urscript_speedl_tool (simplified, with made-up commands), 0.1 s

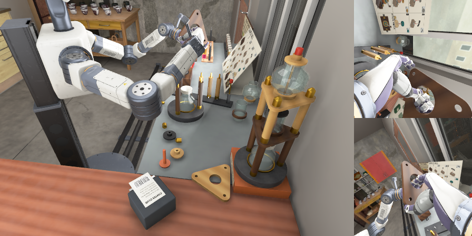R 41 317 1049, -51 28 82, 80 -21 57, 57, tips 15 9 124, 24 82 125, 7 81 125, -10 43 56, -22 42 51. L 118 354 1112, 51 -29 -81, -68 -71 -17, 73, tips 14 -3 124, 24 -91 126, 6 -91 125, -10 -40 66, -22 -39 59. Base. Camera 710, 0 61 79, 100 0 0

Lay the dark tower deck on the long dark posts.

right: speedl(in_tool([0.000, 0.000, 0.000, 0.00, 0.00, 0.00]), a=5)
right: rq_move(142)
right: set_thumb([0.000, 0.000, 0.000])
right: set_index([0.000, 0.000, 0.000])
right: set_middle([0.000, 0.000, 0.000])
right: set_ring([0.000, 0.000, 0.000])
right: set_little([0.000, 0.000, 0.000])
left: speedl(in_tool([0.000, -0.001, 0.022, 0.00, 0.00, 0.00]), a=5)
left: rq_move(62)
left: set_thumb([0.000, 0.000, 0.000])
left: set_index([0.000, 0.000, 0.000])
left: set_middle([0.000, 0.000, 0.000])
left: set_ring([0.000, 0.000, 0.000])
left: set_little([0.000, 0.000, 0.000])
set_base([0.000, 0.000, 0.00])
